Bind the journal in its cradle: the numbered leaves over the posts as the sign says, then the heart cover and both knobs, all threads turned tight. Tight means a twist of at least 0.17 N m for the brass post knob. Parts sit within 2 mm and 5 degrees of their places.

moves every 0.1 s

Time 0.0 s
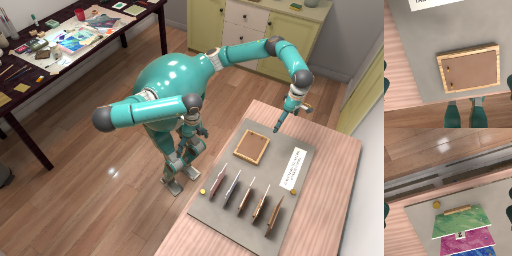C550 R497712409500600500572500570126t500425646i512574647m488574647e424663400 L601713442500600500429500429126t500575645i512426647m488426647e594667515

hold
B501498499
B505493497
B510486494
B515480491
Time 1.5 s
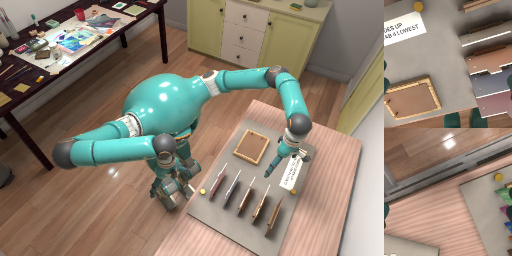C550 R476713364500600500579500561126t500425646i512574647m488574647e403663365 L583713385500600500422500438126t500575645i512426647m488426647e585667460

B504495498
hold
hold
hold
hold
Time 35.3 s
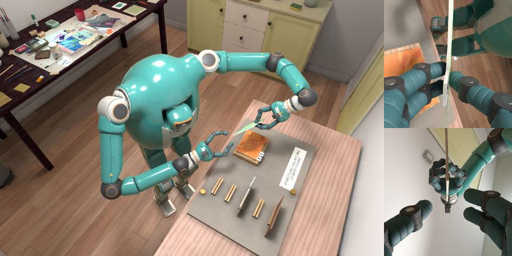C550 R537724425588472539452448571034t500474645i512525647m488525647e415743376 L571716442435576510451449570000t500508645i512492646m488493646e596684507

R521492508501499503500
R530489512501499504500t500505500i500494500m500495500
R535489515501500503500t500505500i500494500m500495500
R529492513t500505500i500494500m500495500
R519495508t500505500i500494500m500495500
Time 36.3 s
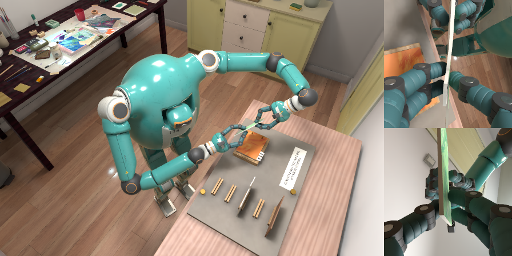C550 R554719432588475540453445569002t500490646i512507647m488510647e433749383 L571716442435576510451449570000t500508645i512492646m488493646e596684507

Rt500505500m500495500
Rt500501500i500499500m500499500
Rt500504497i500496498m500497498
Rt500508496i500493497m500494497
Rt500510495i500492496m500493496
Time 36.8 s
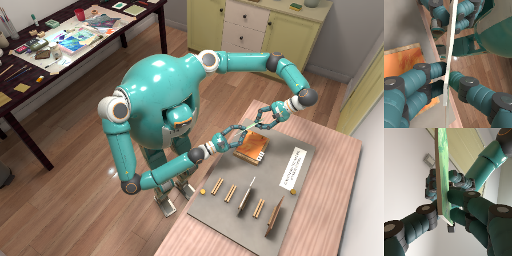C550 R554719432588475540453445569000t500491645i512506647m488508647e433749383 L571716442435576510451449570000t500508645i512492646m488493646e596684507

Rm500493497 Lt500494498i500505499m500506498
Ri500492496 Lt500498499i500502499m500502499
L502497500t500501500i500499500m500499500
Ri500492497 L509490499t500502500i500498500m500498500
R500502500502500501500 L515483498t500503500i500497500m500496500
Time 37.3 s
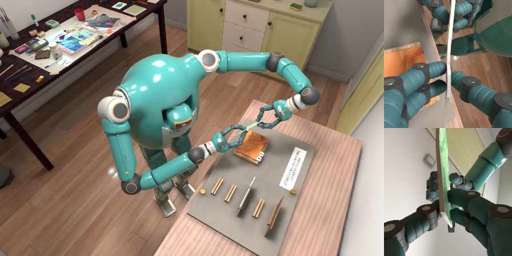C550 R554719432588475539453445569000t500491645i512506647m488508646e433749383 L574713441435576510451449570003t500510645i512490646m488491647e596683507

R502510498507500506500 L516479498498498498500t500504500i500496500m500496500
R505520495514501512500 L512481498495495494500t500512500i500488500m500487500
R507533492524503519500e491524539 L504495500489487486500t500514500i500487500m500486500
R509543491531504523500e491530556 L495512501484480479500i500489500
R509544492533505523500e495527563 L488527501483479478500
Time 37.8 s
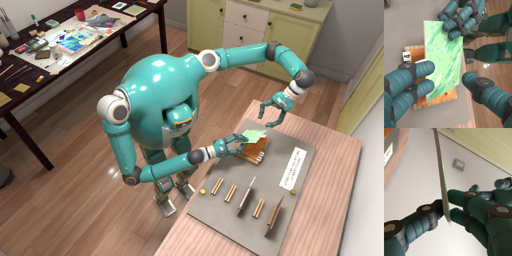C550 R558735428595490528479411540000t500491645i512506647m488508646e430758399 L577711440457588483427477564031t500525645i512477646m488476647e595676519

R509542491531507521500e500521562 L483538499485482480500
R507531492524507515500e503513548 L482542497490487486500
R505521494516505510500e504507533 L483540496493492492500
R503510497507502505500 L489525498496496496500
R501502500 L496507500
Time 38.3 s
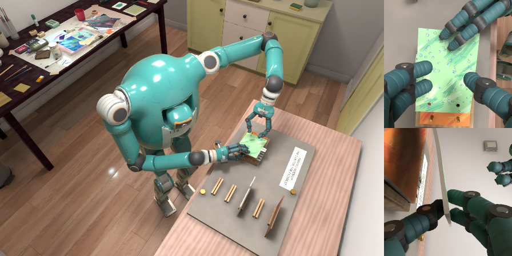C550 R561747425598503519501401510000t500491645i512506647m488508646e431764420 L569729439478591464415500552034t500526645i512475646m488475647e590673533

hold
hold
R504496507499499503500
R508493515499499505500
R509496517
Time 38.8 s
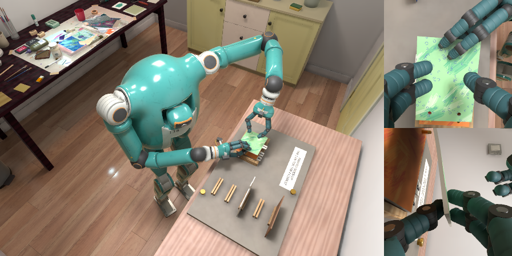C550 R563746429598507520505401511000t500491645i512506647m488508646e434764424 L569729439478591464415500552034t500526645i512475646m488475647e590673533

R509502516499500501500
R506506510
R502508503
R500507500
R500506500
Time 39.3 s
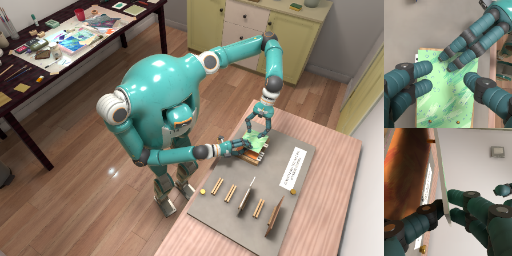C550 R565749433598508520505401512000t500491645i512506647m488508646e436764427 L569729439478591464415500552034t500526645i512475646m488475647e590673533

hold
hold
hold
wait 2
R500500501
hold
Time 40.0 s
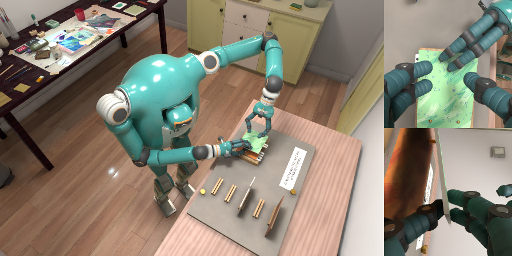C550 R565750433598508520505401512000t500491645i512506647m488508646e435764427 L569729439478591464415500552034t500526645i512475646m488475647e590673533

Ri500491496m500494498
hold
hold
R500500501499500501500
R500499501498500501500
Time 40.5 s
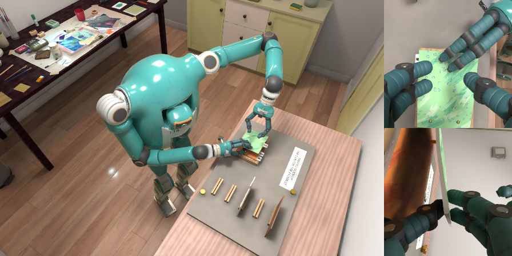C550 R565749433598509520506401513000t500491645i512506647m488508646e435764427 L569729438478591464415500552034t500526645i512475646m488475647e590673533

hold
hold
R500500501499500501500
R500499501498501501500
hold
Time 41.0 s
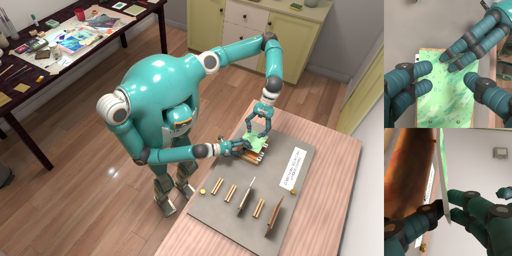C550 R565749433598510519507401516000t500491645i512506647m488508647e436764429 L569729439478591464415500552034t500526645i512475646m488475647e590673533

hold
hold
R499500501499501501500
R498499501
R499499501499501500500
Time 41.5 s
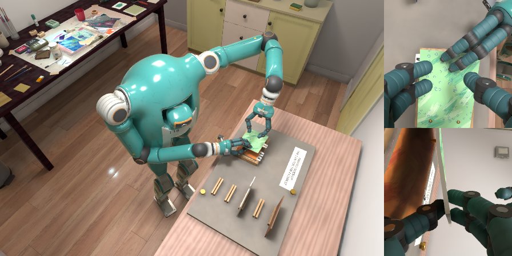C550 R564749433598511517508402517000t500491645i512506647m488508647e436764431 L569729439478591464415500552034t500526645i512475646m488475647e590673533

hold
hold
hold
R500502501
R500503500
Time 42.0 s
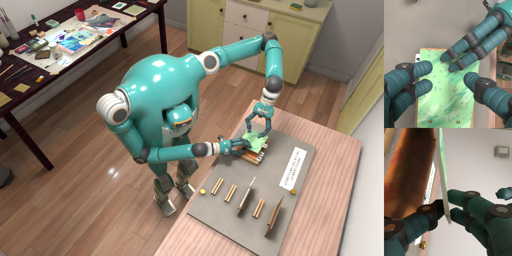C550 R564749433598511517508402517000t500491645i512506647m488508647e436764431 L569729438478591464415500552034t500526645i512475646m488475647e590673533

hold
hold
hold
hold
R500500500
hold
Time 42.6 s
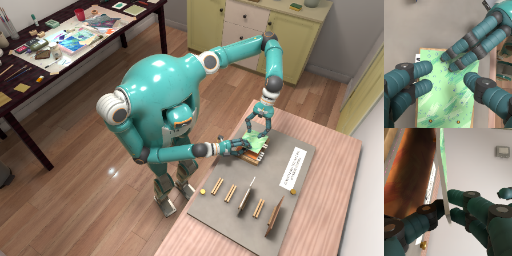C550 R564750433598511517508402517000t500491645i512506647m488508647e435764431 L569729439478591464415500552034t500526645i512475646m488475647e590673533

hold
R500500501
R501500502
hold
hold
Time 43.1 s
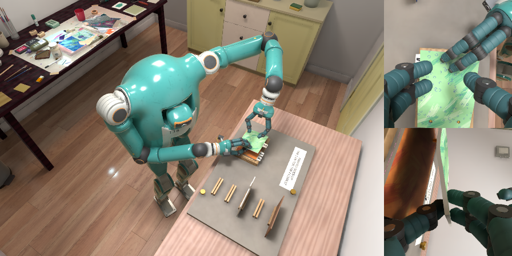C550 R565749433598511517508402517000t500491645i512506647m488508647e436764431 L569729438478591464415500552034t500526645i512475646m488475647e590673533

hold
hold
R501500499500499500500
R502500497500498500500
hold
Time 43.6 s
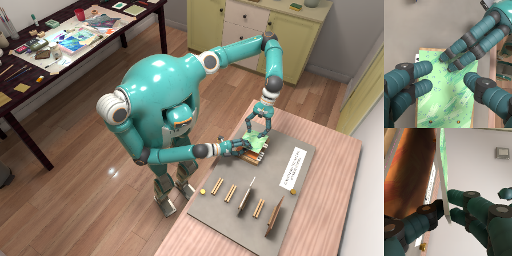C550 R565750433598511519508402517000t500491645i512506647m488508647e436764429 L569729439478591464415500552034t500526645i512475646m488475647e590673533

R501500499500499500500
hold
hold
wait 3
R499501500
hold
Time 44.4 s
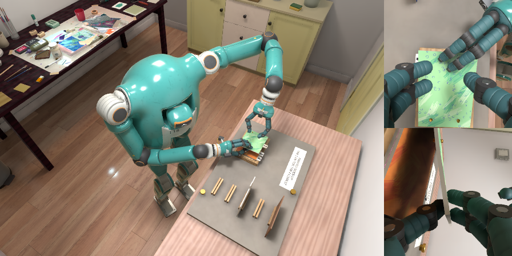C550 R565750433598511519508402517000t500491645i512506647m488508647e436764428 L569729439478591464415500552034t500526645i512475646m488475647e590673533

hold
Rt500508497i500490495
hold
R500499500500500502500t500504499i500495498m500497499 L499498494501500500500t500499500i500501500m500501500
R501499500499500506500t500501500i500501500m500501500 L496494483503500499500t500496499i500504499m500504499
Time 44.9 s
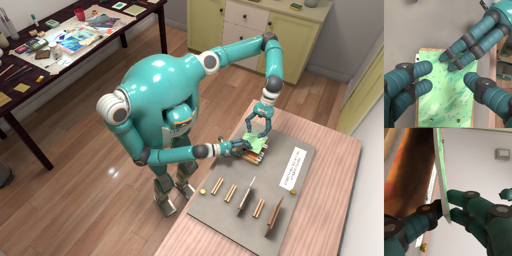C550 R565750433597512519509402517000t500491646i512506646m488508647e436764428 L569728438478591464415500552033t500526645i512475646m488475647e591674532

R502499500498500510500t500499499i500502500m500502500 L491490469505500497500t500499500i500501500m500501500e514516454
R502498500498500513500t500498499i500503500m500503500e516496502 L487486454507500496500t500496499i500503499m500504499e515516432
R502499499498500515500t500496500i500503500m500504500e518495491 L485486446508500495500t500499500i500500501m500501500e509512419
R501501499497500515500t500494500i500507500m500505500e518494483 L484490443509500494500t500496499i500503499m500503499
R501501498497500512500 L485492443509500494500t500501501i500500501m500499501
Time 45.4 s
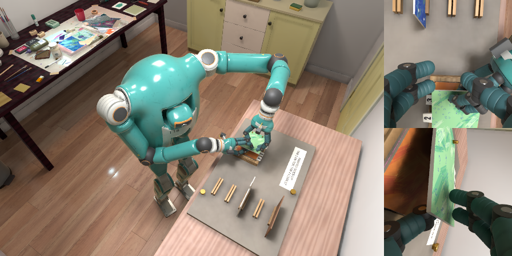C550 R566750433592536518532408522008t500487645i512511647m488513647e445762426 L563722413485596476414500552027t500522644i512478646m488479646e596680495

R498503496499500509500 L484498443509500495500
R496503494499500506500 L484502443508500494500
R494502492 L484506444508500494500
R492501490500500500500 L484510445508500495500
R490501489501500498500 L486514449507500495500
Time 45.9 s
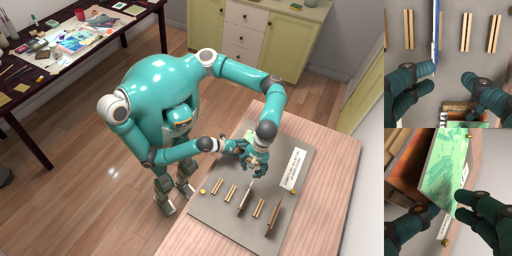C550 R563751429588545517540412523014t500484645i512515647m488515647e446761423 L555724382495600494414499551029t500523645i512478647m488477647e580678455

R487498493501500496500 L489513459505500495500
R481493498501500492500 L492510471503500497500
R483492502501500492500 L496506484501500499500
R492496501501500496500 L499503494
hold
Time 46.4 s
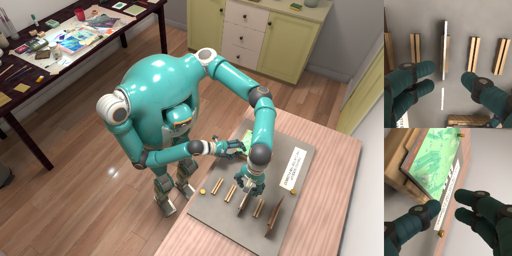C550 R556749427592535518531407521014t500484645i512515647m488515647e436764423 L552728368500600500414500551029t500523645i512478647m488477647e566678440

L501500500500500500500
R500501500
hold
R498499500499499499500t500492501i500509500m500509500 L502505502t500495500i500506500m500506500
R494497501497497496500t500490501i500510500m500510500 L505513505
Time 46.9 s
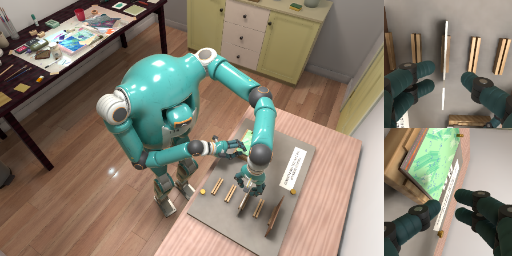C550 R556749427592535518530407522017t500482645i512517647m488516647e436764422 L552729368500600500414500551027t500522645i512479647m488478647e566678441

R489494502494495492500t500492500 L507522507t500495500i500506500m500506500
R483490503491494489500 L508529507t500495500i500506500m500506500
R478487503489493486500 L507530506t500495500i500506500m500506500
R475485503488492483500 L503523503t500495500i500506500m500506500
R475484503487492481500 L500513501t500495500i500506499m500506499
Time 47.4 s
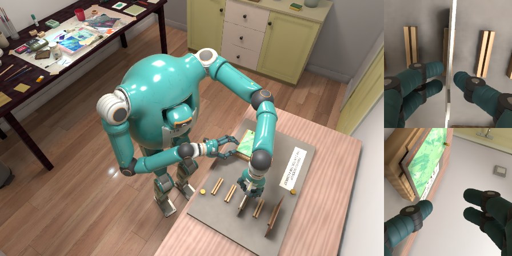C550 R546743429595517525505409540033t500474645i512525647m488525647e421763412 L556743372500600500414500551009t500514645i512488647m488488647e570686444

R477484502486493481500 Lt500495500i500506499m500506499
R478484501486494481500 L500501500t500495500i500506500m500506500
R479484501487494481500 Lt500495500m500505500
R480485501487496481500 Lt500498499i500501499m500501499
R481486500488497481500 Lt500494496i500504497m500503497
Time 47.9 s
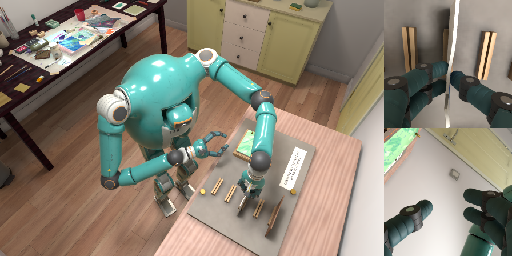C550 R533733430593490534469427561033t500474645i512525647m488525647e407753390 L555744372500600500414500551000t500510646i512493647m488493647e570686444

R483487500489498482500 Lt500491495i500506496m500506496
R487488500491499485500 Li500507497
R491491500494499489500 L500499500
R494495500496499492500 L500496500
R497497500497500495500 L500490500
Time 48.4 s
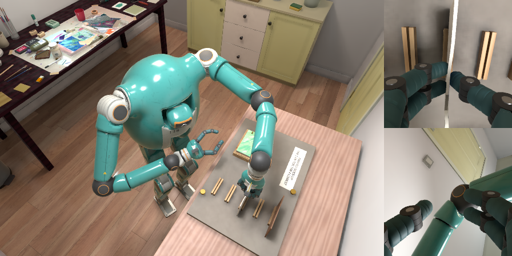C550 R526728430588472539452447570033t500474645i512525647m488525647e405745379 L555743372500600500414500551000t500509645i512493646m488493646e570686444

L500482500
L501469503
L502455509500501500500
L505455522500503501500
L510470540501505504500
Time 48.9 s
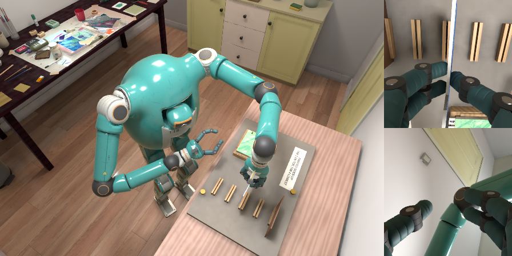C550 R526727429587471539451449571033t500474645i512525647m488525647e405745379 L556725377500600500415500553000t500509645i512493646m488493646e574677448

L514483553501506510500
L515488557502506516500
L516491557502507519500
L515493556502507521500
R499500500 L515494557502507522500
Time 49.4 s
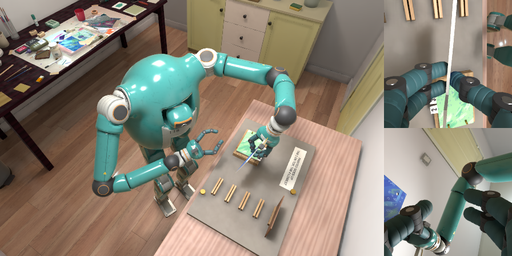C550 R526727430587471539451449571033t500474645i512525647m488525647e405745379 L564718408472596504426476563000t500509645i512493646m488493646e591680476

L516495557501507522500
R503499498 L516497556501506521500
R510497496 L515499554500505520500
R516496492 L512500545500505517500
R521494490 L509500531500504512500
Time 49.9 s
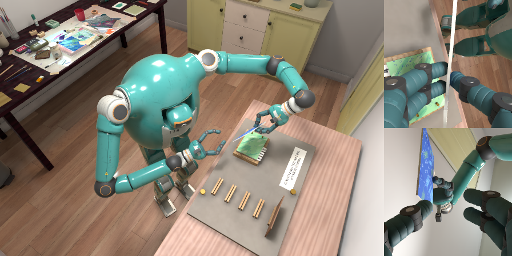C550 R530726428587471540451449571033t500474645i512525647m488525647e409744378 L570716437440580509447452570000t500509645i512493646m488493646e596685504

R521494490 L505500517500502507500
R516496492
R508498496 L500500501501500501500
R503499498
hold
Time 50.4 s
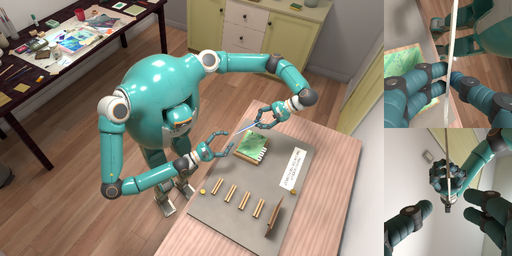C550 R537724424587471540451449571033t500474645i512525647m488525647e415743375 L571716442435575510451448571000t500509645i512493646m488493646e596685507

hold
hold
R509496506500501501500t500505500i500494500m500494500
R519492512
R529490515500502501500t500505500i500494500m500494500
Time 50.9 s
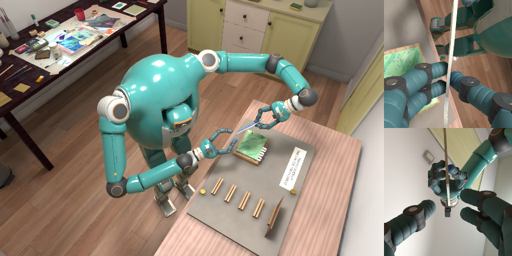C550 R543722428588472539452448571025t500478645i512520647m488520647e419746379 L571716442435575510451448570000t500509645i512493646m488493646e596685507

R534489516t500505500i500494500m500494500
R529491513t500505500i500494500m500494500
R519494508t500505500i500494500m500494500
R509497503t500505500i500494499m500494499
Rt500505500i500494499m500494499
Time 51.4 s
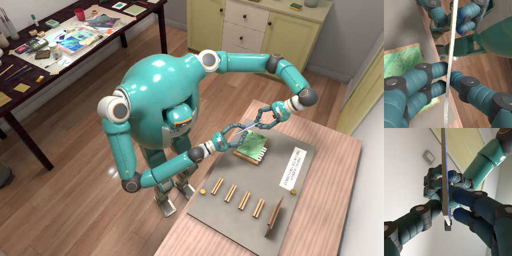C550 R554718433588473538453448572009t500486645i512512647m488512647e433751386 L571716442435575510451448570000t500509645i512493646m488493646e596685507

Rt500505500i500494500m500495500
Rt500505500m500495500
Rt500505500i500495500m500496500
Rt500502500i500496500m500496500
Rt500503498i500497498m500498498
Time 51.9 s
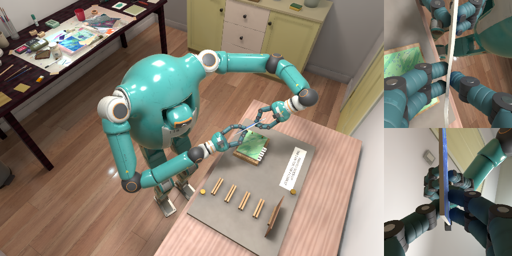C550 R554718433589473538454448572000t500490646i512507647m488507647e433751386 L572716442435575510451448570000t500509645i512493646m488493646e596685507

Rt500507496i500495497m500495497
Rt500510495i500493496m500494496
Rt500509496m500494497 Li500508497m500506498
R500500500 Lt500494498i500506498m500504499
Rm500494498 Lt500498499i500502499m500501499
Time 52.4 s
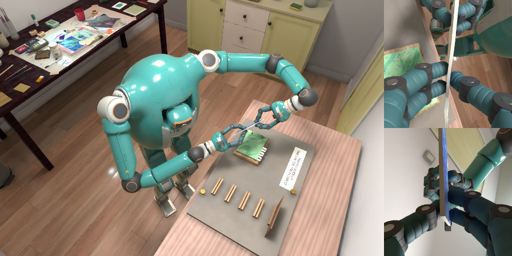C550 R554718433589473538453448572000t500491645i512506646m488507646e433751386 L571716442435575510451448570000t500509645i512493646m488493646e596685507

L502497500t500501500i500499500m500499500
L509490499t500502500i500498500m500498500
R500502500501500501500 L515483498t500503500i500497500m500497500e500485495
R502510497507500507500 L516479497498498497500t500504500i500496500m500496500e500478500
R504521494516500513500 L513481498495495493500t500512500i500487500m500488500e499481509
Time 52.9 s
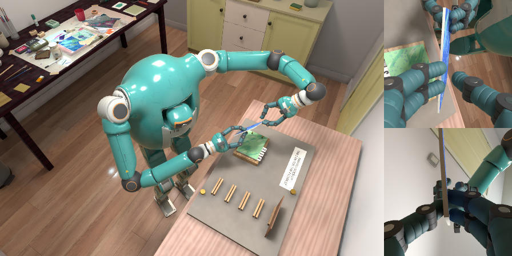C550 R555722432590476536458439567000t500491645i512506646m488507646e432752388 L578708440437578507448452570008t500514645i512489647m488489646e596680506

R507534492526501519500 L503496500489487486500t500513500i500485500m500486500e497484533
R510541490533502524500e493525549 L494511501484480479500e492484556
R510544490535504524500e496525560 L488528501484480478500e487487557
R509540490533506521500 L484536499485482480500t500502500
R507533491526506516500 L482542497489487487500
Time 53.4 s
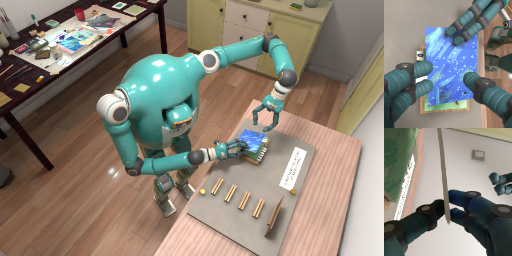C550 R560744427598498521494402518000t500491645i512506646m488507646e430763413 L573720440472591470417493556033t500526645i512475647m488476646e591672530

R504520494517504510500 L483539496493492492500
R502510497508502506500 L489525497496496496500
hold
hold
hold
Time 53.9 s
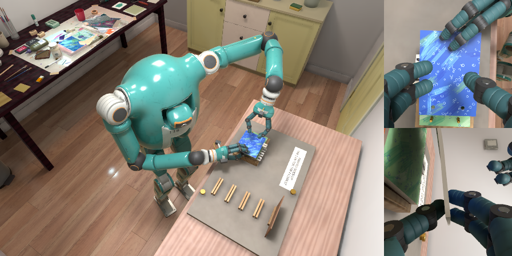C550 R561747425598503519502400508000t500491645i512506646m488507646e431764421 L569729438478590464415500552033t500526645i512475647m488476646e590672533

R506498508497500501500
R511497516495501503500
R511498517495501504500
R509501514496501504500 L500501501
R505504507 Lm500499500
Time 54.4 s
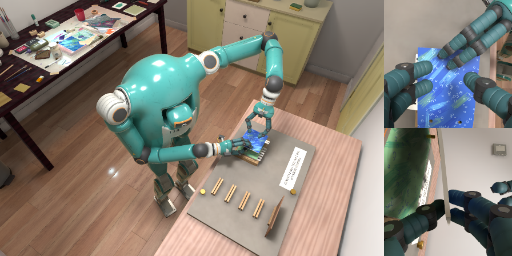C550 R565747432598510517507401515000t500491645i512506646m488507646e437764430 L569729439478590464415500552033t500526645i512475647m488476646e590672534

R502506502499500500500 L500500500
R500506500
R500505500
R500504500
hold
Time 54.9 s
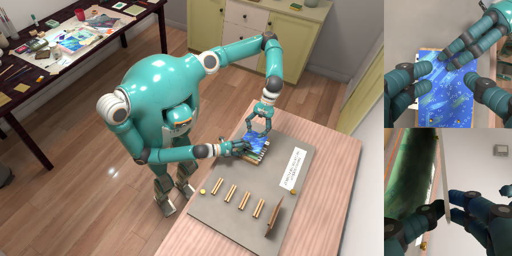C550 R566750432598509517507401516000t500491645i512506646m488507646e436764430 L569729439478590464415500552034t500526645i512475647m488475646e590672534

hold
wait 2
Re500500493
Re499499486
R500499501500500502500t500505498i500497499m500496499e501499489 L501500496501496501500t500499500i500501500
R501499501499500506500t500501500i500499500m500499500 L502499489503488505500t500495499i500504499m500503500
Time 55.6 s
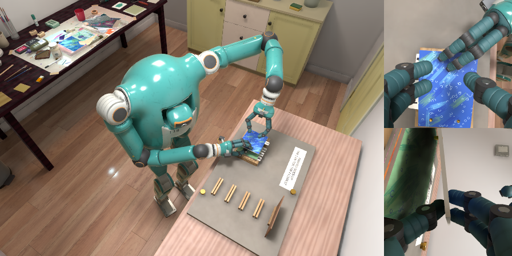C550 R566750433598511517508402516000t500491645i512507646m488507646e436764426 L570729438478591464413499550034t500526645i512475647m488475646e590672533

R501499501498500510500t500499500i500501500m500501500 L504498480505478510500t500499500i500501500m500500501
R502497500498500513500t500497500i500503500m500503500 L506497470508467514500t500496499i500503499m500503499
R502499500498500514500t500496500i500504500m500504500 L507497464510459517500t500500501i500500501m500501500
R502500499498500514500t500495500i500506500m500506500e518494491 L508497461510457517500t500496499i500503499m500503499
R501501498498500513500i500505500 L508498461510456518500t500501501i500500501m500501501
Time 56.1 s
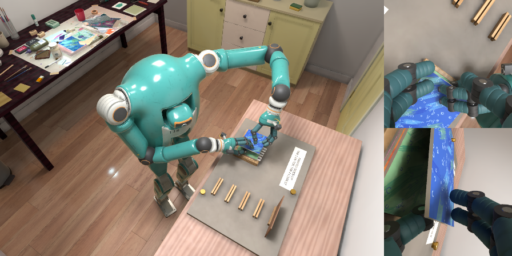C550 R566750433593534516530407519008t500486645i512511647m488511647e444762427 L573727421478590463405471488027t500522645i512478646m488477646e595680516

R499502495498500510500i500504500e511495488 L507498462510456518500
R496502494499500506500 L508498461510455518500
R494501491m500501500 L508499461510456518500i500499500
R492501490 L507501462510457518500t500501500
R490500489500500499500 L507500462510456519500e496500465
